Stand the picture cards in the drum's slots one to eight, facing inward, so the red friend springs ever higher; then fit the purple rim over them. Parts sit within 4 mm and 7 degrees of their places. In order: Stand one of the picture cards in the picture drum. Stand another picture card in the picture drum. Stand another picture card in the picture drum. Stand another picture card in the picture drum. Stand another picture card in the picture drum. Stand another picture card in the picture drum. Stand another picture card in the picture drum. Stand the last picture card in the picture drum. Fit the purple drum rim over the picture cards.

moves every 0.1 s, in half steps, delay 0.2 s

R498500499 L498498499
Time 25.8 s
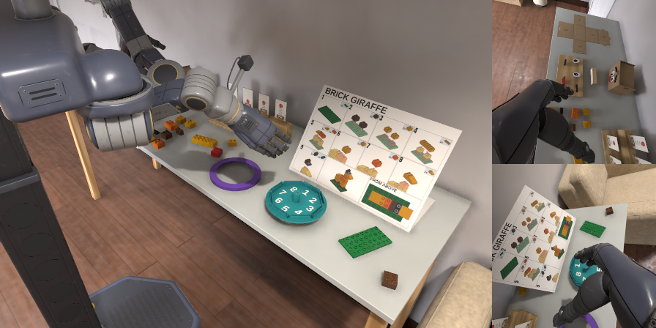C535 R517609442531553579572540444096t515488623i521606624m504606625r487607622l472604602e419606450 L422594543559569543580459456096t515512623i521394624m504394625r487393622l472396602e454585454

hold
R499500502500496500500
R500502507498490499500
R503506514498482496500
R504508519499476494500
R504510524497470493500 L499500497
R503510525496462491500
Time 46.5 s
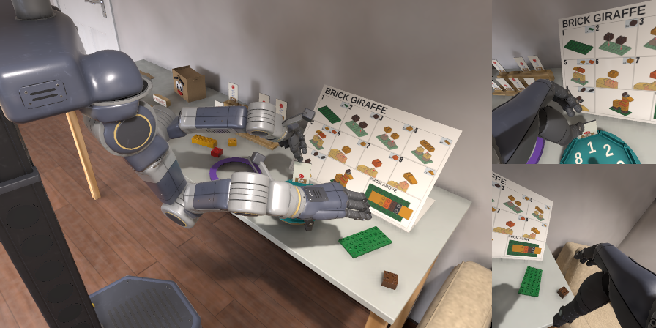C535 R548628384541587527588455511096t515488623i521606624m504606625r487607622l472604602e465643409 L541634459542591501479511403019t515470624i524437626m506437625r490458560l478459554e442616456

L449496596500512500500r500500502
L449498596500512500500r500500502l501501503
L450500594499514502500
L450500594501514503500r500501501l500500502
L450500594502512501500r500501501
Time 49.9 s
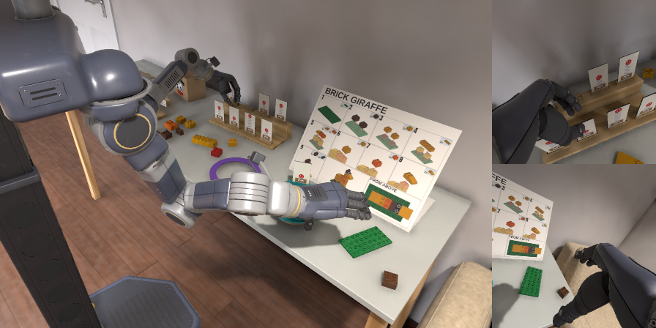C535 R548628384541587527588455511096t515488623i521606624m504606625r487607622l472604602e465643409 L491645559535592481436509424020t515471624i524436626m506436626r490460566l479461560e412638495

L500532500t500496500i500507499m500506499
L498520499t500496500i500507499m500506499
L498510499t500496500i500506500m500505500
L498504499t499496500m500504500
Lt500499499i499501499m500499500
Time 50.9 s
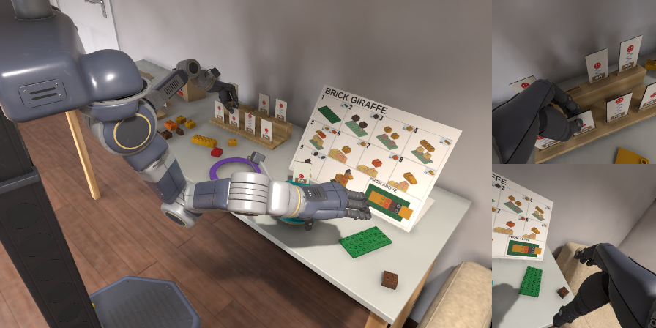C535 R548628384541587527588455511096t515488623i521606624m504606625r487607622l472604602e465643409 L491654559535592481436509424000t515461623i523448625m506448624r490460564l479461558e410640493

L498476499i498509496m499506497
L499452497r500500497l500500498
L502424494500502500500r500500497l500500498
L505406489
L512400477500502500500r499499497l500499498
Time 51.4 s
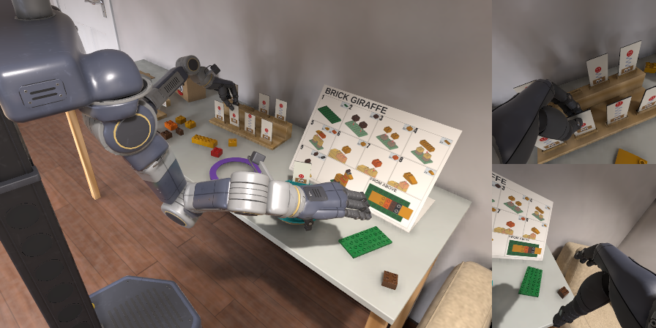C535 R548628384541587527588455511096t515488623i521606624m504606625r487607622l472604602e465643409 L491648558535592481436509424000t515460623i524448625m506448624r491460560l479461554e412638495

L520402465500504500500
L528410449498506499500
L536424435498506499500r500499499l500499499
L543442423498508499500
L549458415498508499500
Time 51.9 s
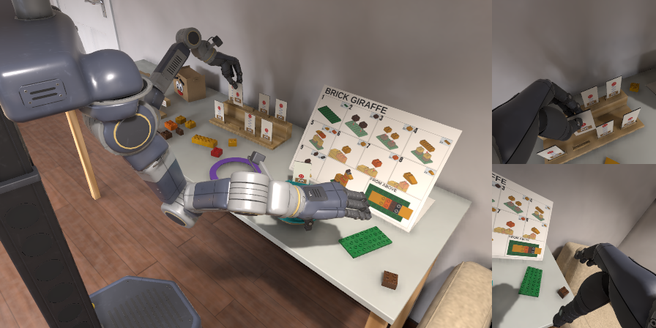C535 R548628384541587527588455511096t515488623i521606624m504606625r487607622l472604602e465643409 L496622549535591479433509426000t515460623i524448625m506448624r490459557l479460552e422630499

L551474412498508499500r500498499l500499499
L551486407497508501500
L551492407496508500500
L554496406497510498500
L553500408498510499500
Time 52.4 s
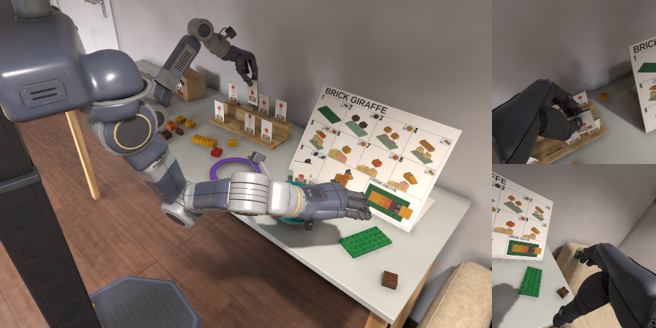C535 R548628384541587527588455511096t515488623i521606624m504606625r487607622l472604602e465643409 L510614525533591475428507431000t515460623i524448625m506448624r490457556l478458551e429628493

L551500407498508499500
L551498407498508496500
L553498408499508497500
L553498408498510499500
L551498407498510499500
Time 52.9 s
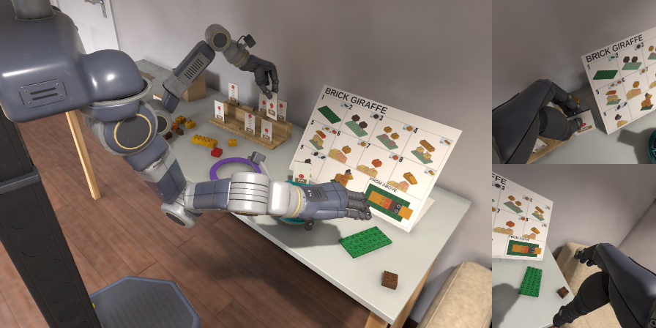C535 R548628384541587527588455511096t515488623i521606624m504606625r487607622l472604602e465643409 L525614500532590471423507437000t515460623i524448625m506448624r490457556l478458550e435625485

L550498409497508498500
L551498407497508498500
L553498408498508499500
L552500410498508499500
L549506410497508498500
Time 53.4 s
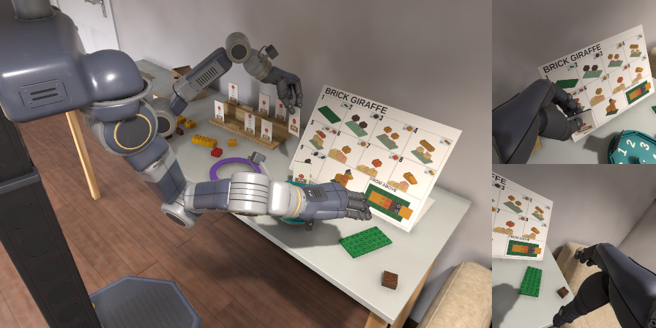C535 R548628384541587527588455511096t515488623i521606624m504606625r487607622l472604602e465643409 L540614474530589466418506443000t515460623i524448625m506448624r490457556l478458550e442618476

L547518414497508498500
L539544430499506497500
L526572450499506497500
L511592479
L498594499
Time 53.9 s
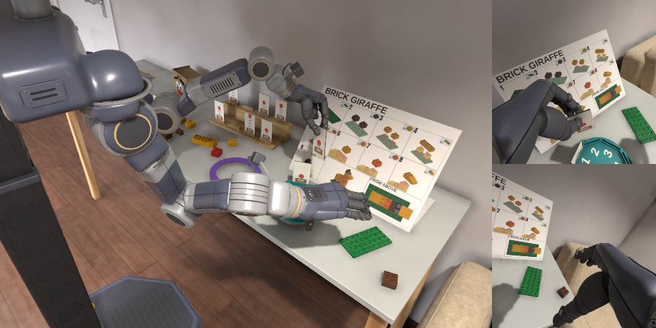C535 R548628384541587527588455511096t515488623i521606624m504606625r487607622l472604602e465643409 L553621452528589463414506449000t515460623i524448625m506448624r490457556l478458550e446614468

L492580509
L492556509
L494528506
hold
hold
